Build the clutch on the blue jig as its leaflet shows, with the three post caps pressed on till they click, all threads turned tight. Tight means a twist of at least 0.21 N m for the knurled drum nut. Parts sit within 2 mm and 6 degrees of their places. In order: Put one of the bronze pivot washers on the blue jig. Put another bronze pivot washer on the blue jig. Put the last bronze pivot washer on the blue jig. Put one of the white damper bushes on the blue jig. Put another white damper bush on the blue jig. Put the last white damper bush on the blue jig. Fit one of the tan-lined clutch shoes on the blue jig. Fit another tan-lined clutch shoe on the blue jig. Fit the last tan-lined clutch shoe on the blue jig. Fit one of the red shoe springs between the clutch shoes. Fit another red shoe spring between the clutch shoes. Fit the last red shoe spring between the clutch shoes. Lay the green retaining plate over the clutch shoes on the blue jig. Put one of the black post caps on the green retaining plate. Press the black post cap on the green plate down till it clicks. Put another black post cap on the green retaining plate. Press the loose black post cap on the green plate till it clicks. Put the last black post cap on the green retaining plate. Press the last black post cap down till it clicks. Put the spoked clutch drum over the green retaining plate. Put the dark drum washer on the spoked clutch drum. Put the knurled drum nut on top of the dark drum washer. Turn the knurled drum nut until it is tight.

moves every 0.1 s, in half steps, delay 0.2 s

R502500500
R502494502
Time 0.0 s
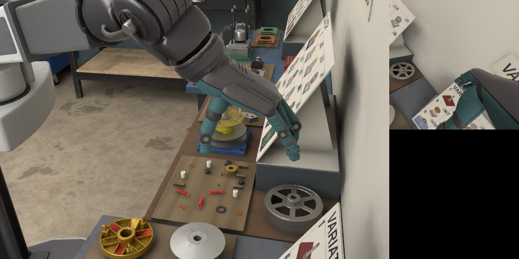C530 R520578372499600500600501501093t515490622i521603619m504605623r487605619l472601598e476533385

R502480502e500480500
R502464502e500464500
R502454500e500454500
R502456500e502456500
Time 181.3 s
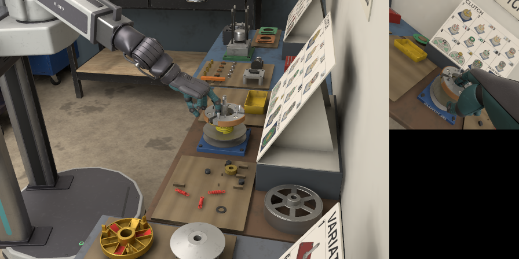C530 R503641521513599505597489481047t514537623i521600620m506598624r491526581l483528572e451587535

Ri499504498m498497500
Ri499505498m497497500
Rm496497500
Ri500505498m497498501
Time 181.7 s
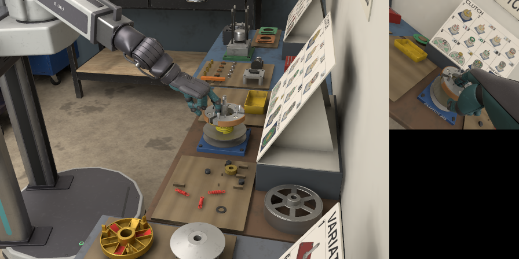C530 R503641521513599505598489481043t515541622i520600620m506597623r491526581l483528572e451587535

R502492500
R502476500i501505498m500498501
R500460498i502505498m502498500
R495452495i502504499m504498500
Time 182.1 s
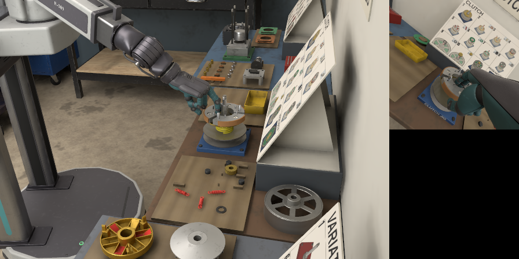C530 R503640521512599505598489481043t515541622i520601619m503598624r491526581l483528572e451587535

R486462484500498502500i501501500m502501499
R476480467498496502500i499495502
R483498448498494502500t500502499i499495502m498502499
R500512434498494502500t500503499i499495502
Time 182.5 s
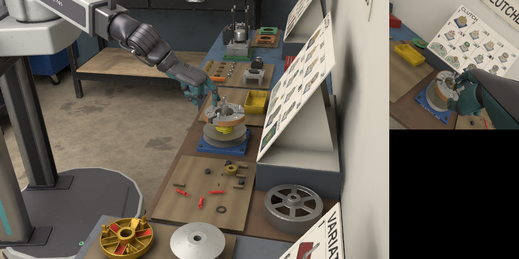C530 R500632518511599505598490482044t515541622i522604618m506596624r491526581l483528572e450579534

R520520433498494502500t501503499i500496502m498501500
R532520446498494502500t501503498i500498501m499501500
R532514462i501501500
R525510475
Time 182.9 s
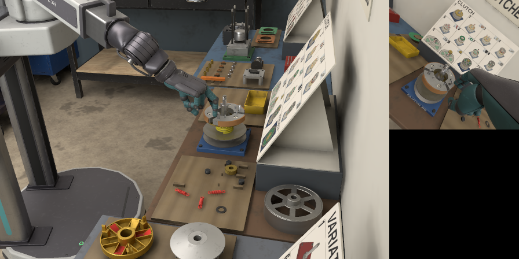C530 R501634505510599505599491487039t516544621i521597621m504598623r491526581l483528572e451580521

R515504488498500500500
R506502497i500501500
R502500500
hold
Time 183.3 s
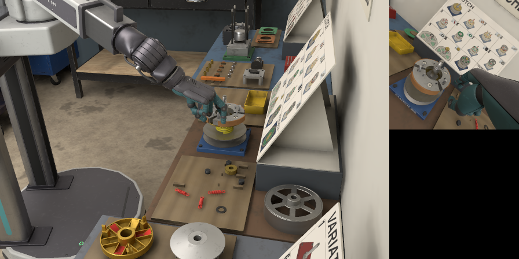C530 R506636500509599504599491488038t516545619i522599621m504599623r491526581l483528572e456582515

hold
Rt499497502m500498500
Rt499484505i498502499m500485499r500500498
Rt499464506i496503499m500463490r500501500
Rt500455502i495504498m502446472r500502496l500501498
Rt500460499m502456471r500503499l499504500
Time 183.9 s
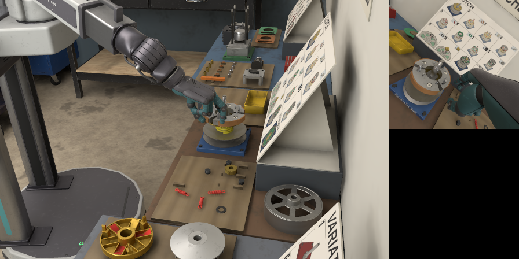C530 R506636500509599504599491488043t516537622i520600620m504590623r491527581l483528572e456582515

Rt500474497l500502500
Rl500502500
Rm500495492r500501500l500501500
Rt500499499i500499500r500501498l500502500
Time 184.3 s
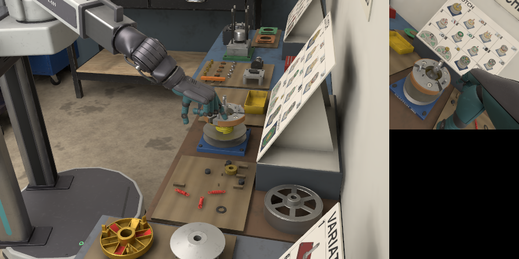C530 R506636500509599504599491488064t515493623i516603619m506540594r491530580l482531571e456582515

R503504490500498500500t500504500i500496501
R506508471t499508500i499494502l500501500
R509514444498496502500t500510500i499492503
R510518422498494502500t500511499i499490502
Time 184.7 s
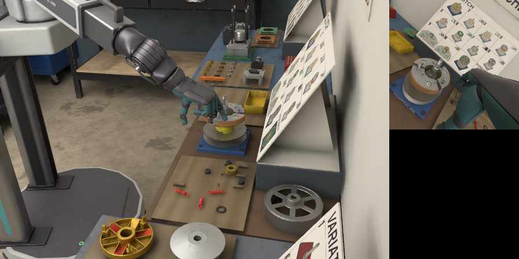C530 R506636498510599504599491489061t515492622i516601619m506536588r491531579l482532571e457583514

R514526404498490502500t500510496
R516532389497488504500t500511490i500492495
R516536387495488505500t500510486i500494493
R515540391495488505500t500506491i500496493
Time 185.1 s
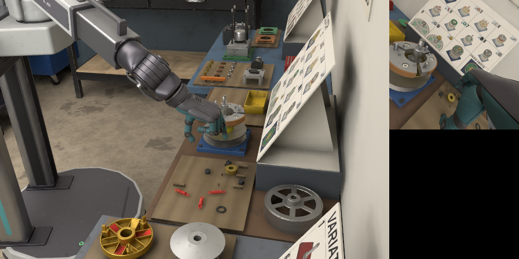C530 R508641480508600504600493495043t515505620i515590622m506536587r491531579l482532570e461586498

R511540408496490502500t500502496i500496493
R511540428496494502500t500502498i500496493
R508536451496496502500t500501499i500497497
R504530471t500507497i501494501m501500498r500500497l500500499
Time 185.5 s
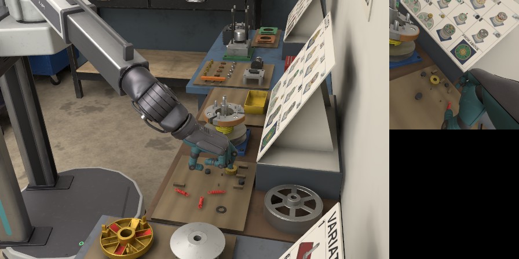C530 R511650458505600502600495504032t515513609i515584613m506536587r491531579l482532570e467594474

R502522488498498500500t500501499i500499498m500500499r500500499l500500501
R501514496t500505500i501494498m500500498r500500498l500500499
R502506500t500497500i500502496m500501500r499500500l500500501
Rt500498500m500500501r499500500
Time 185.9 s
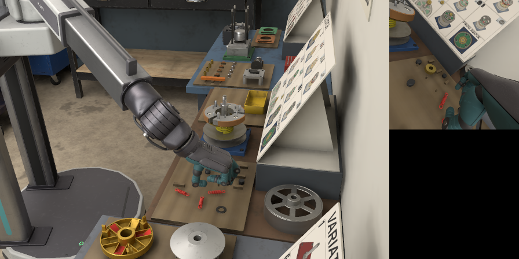C530 R511656451504600500600496506025t516517607i516579610m506536586r491531578l482532570e469599466

Rr500500501
hold
hold
Rr500500499
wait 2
R500498502
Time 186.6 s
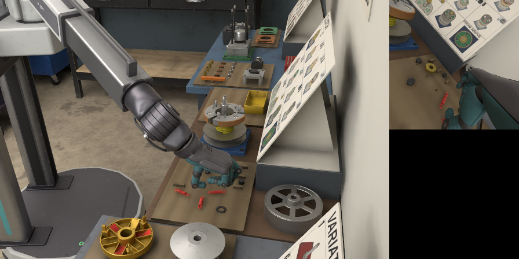C530 R511657451504600500600496506028t515515607i516581607m506536587r491531578l482532570e469600466

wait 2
R501510506
R501520512
R501524512
R499524510
R501520506
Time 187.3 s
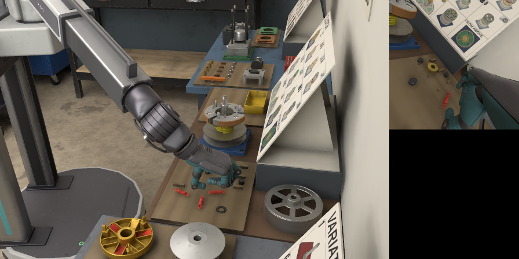C530 R511659453504600500600496506028t515515607i516581607m506536587r491531578l482532570e469602467

R502514502
R502508500
R500506500
hold
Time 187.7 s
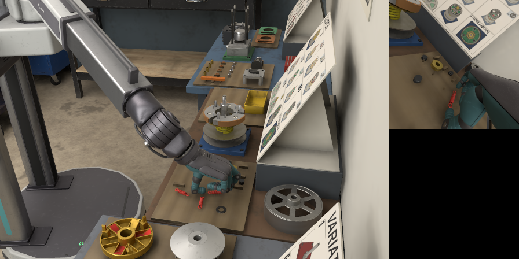C530 R511663454504600500600496506028t515515607i516581607m506536587r491531578l482532570e468606468

hold
R502500502
hold
Rt501502499i501498498
Rt501505498i501495498
Rt501505498i501495498
Rt500504498i500496499
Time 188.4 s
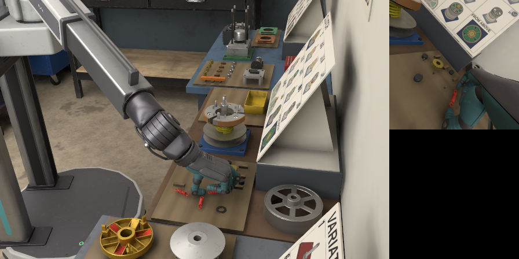C530 R511664454504600500600496506028t516516607i516581607m506536587r491531578l482532570e468606468

Rt500504498i500495499
Rt501504499i501495500
Rt501505499i501495500
Rt501504500i501495500
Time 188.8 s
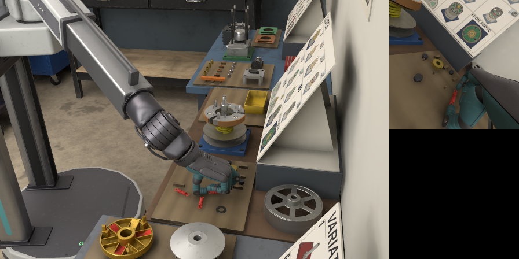C530 R511664454504600500600496506019t516521605i517575605m506536587r491531578l482532570e468606468

Rt500502499i500498499m500500499l501500500
Rt500502499i500497499m500499496r500499496l501500497
Ri500498499m501498496l502499496
Rt500502499i500497499m501498496r500499496
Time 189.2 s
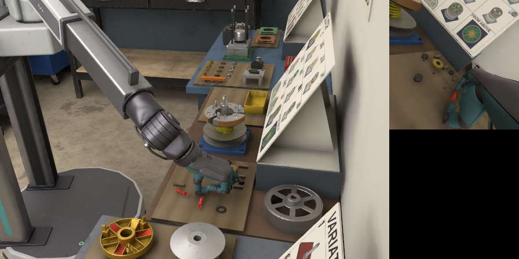C530 R511664454504600500600496506013t517525604i518570605m506536587r491531578l482532570e468606468

Rt500503500m500498496r500499496l501499496
Ri500498500m500498496r500499496
Ri500498500m500499496r500499496l501500497
Rt500503499m500500497r500499496l501500498
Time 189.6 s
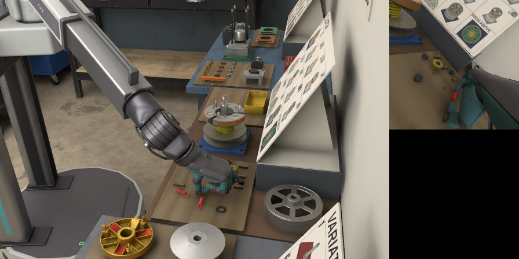C530 R511664454504600500600496506010t517526603i518569604m507534583r491530575l483531566e468606468

Rm500500497r500500496l501500498
Ri500497500
Rm500500498r500500497
hold
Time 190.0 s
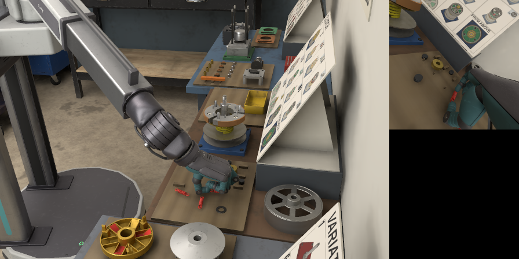C530 R511664454504600500600496506009t517527604i518568604m507533578r492529570l483531562e468606468

hold
Rt500501500i500498500r500500499
Rt500499500i500500499m500500501r500500501
Ri500501500
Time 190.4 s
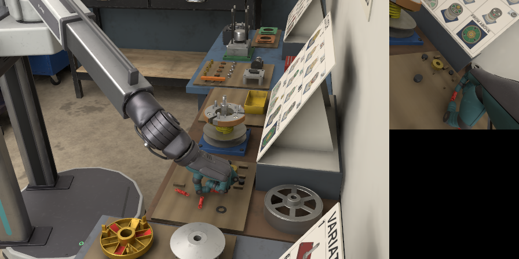C530 R511664454504600500600496506009t517527604i517568605m507533576r492529569l483531561e468606468

Rt500499500
Rt500499500i500502501
Rt500498500i500503501r500500499
Rt499495501i499507501r500501500l500500501
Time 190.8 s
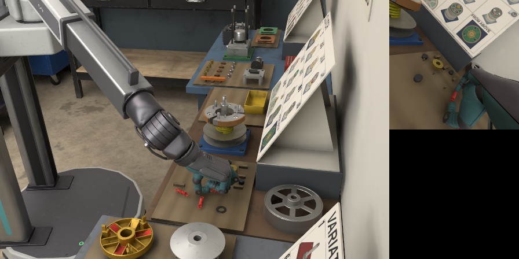C530 R511664454504600500600496506009t517526604i518568604m507533577r492529570l483531561e468606468

Rt499492502i498511500m500501505r500501503l500500502
Rt498491503i497514503m500502507
Ri498508502m500503508r499501503l500500502
Rt499496501i499502502r499501503l500500502
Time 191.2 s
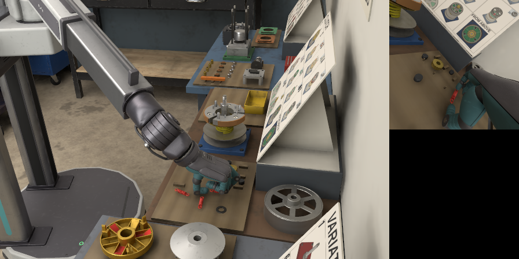C530 R511664454504600500600496506020t516520605i516577605m507533579r492530571l483530562e468606468

Ri500498500m499502503r499501503l500501504
Rm499501502r500501503l500501504
R500502502r500501503
Ri500499500m500500501r500500502l500501502
Rl500501502
R502502500t501499500l500501503
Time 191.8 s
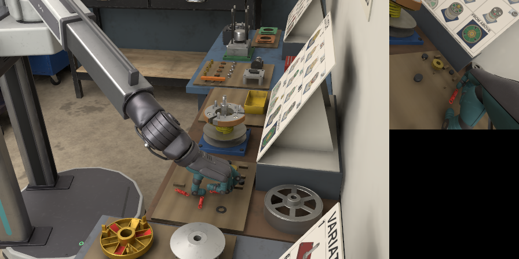C530 R511664454504600500600496506028t515515607i516581607m506536586r491532577l482531567e468607468

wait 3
R502502502500504500500
R504500501500508500500
R504500503500512498500
R506500501500514498500
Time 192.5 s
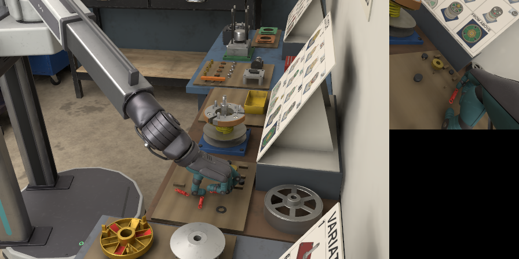C530 R511664454504600500600496506028t515515607i516581607m506536587r491531578l482532570e468606468

R506500501500516500500
R506500501500516500500t501499500
hold
R502502502
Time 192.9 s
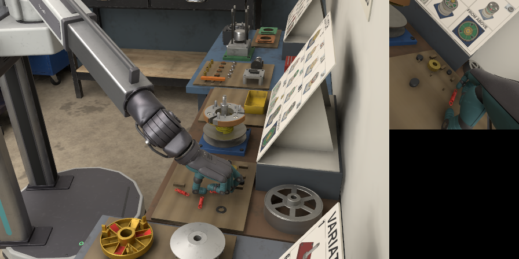C530 R512664454504600500600496494029t516515607i516581607m506536587r491531578l482532570e469606471

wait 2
Rt501504499i501496498
Rt501505498i501495498
hold
Rt500504498i500496499
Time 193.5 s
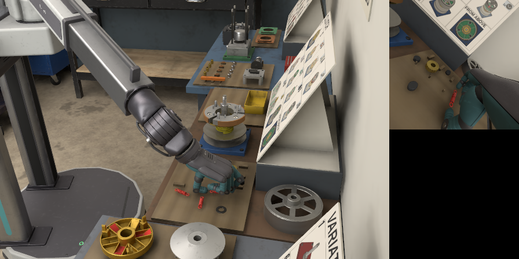C530 R512664454504600500599496491028t516515607i516580607m506536587r491531578l482532570e469606472

Rt500504498i500495500
Rt500504498
Rt500505499i500495500
Rt501505500i501495500
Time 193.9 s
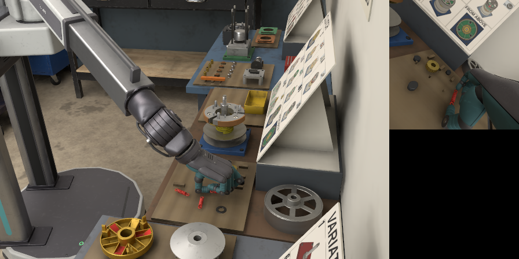C530 R512664454504600500599496491019t517521605i517574605m506536587r491531578l482532570e469607472

Rt500502500i500497499m500500499r500500499
Rt500503499i501496498m500498496r500499496l501500497
Rl501499496
Rt500504499i501495498m500498496r500499496
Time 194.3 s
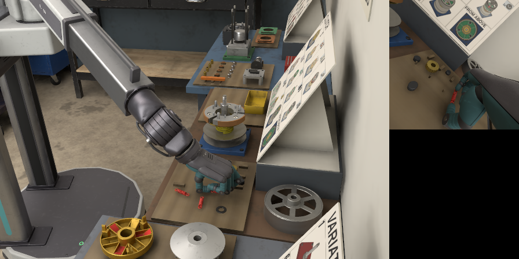C530 R512664454504600500599496491016t517523605i517573606m506536586r491531578l482532570e469607472

Rm501498496r500499496l501499496
Rm501498496r500499496
R500502502m500499496r500499496l501500497
Rm500500497r500499496
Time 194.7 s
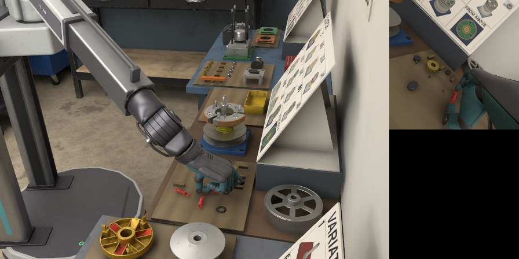C530 R512664454504600500599496491015t517523604i517573605m506534582r491530575l483531565e469607472

R502502500
R502502500m500500497r500500496l500500499
hold
hold
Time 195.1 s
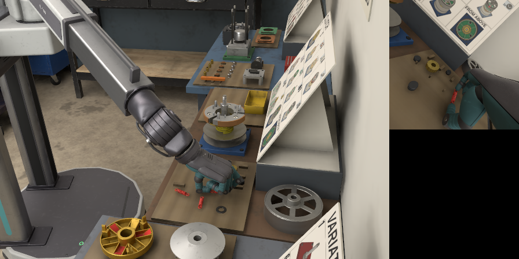C530 R512664454504600500599496491015t517523604i517572605m507533577r492529571l483531562e469607472

hold
hold
R502488500t501505498i501494498m500500499r500500497l501500500
R502476504t501506498m500500497r500500496l501500499
R504460518500488500500l501500498
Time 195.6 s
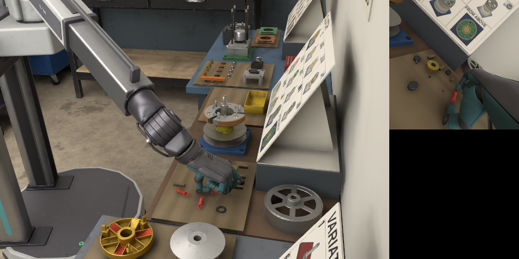C530 R512664454504600500599496491015t517523604i517572605m507533575r492529569l483531561e469607472

R508446535500474500500m500500497r500500496l501500498
R515442559500458500500
R520448578500442500500
R525452586500430500500m500500498r500500497
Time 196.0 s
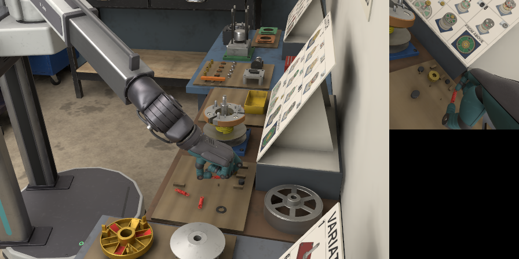C530 R513654459505600500600495504014t517523604i517572605m507533572r492529566l483531558e469599473

R525458588500426502500
R523464588502424502500
R523468588502422500500
R525470588502422500500
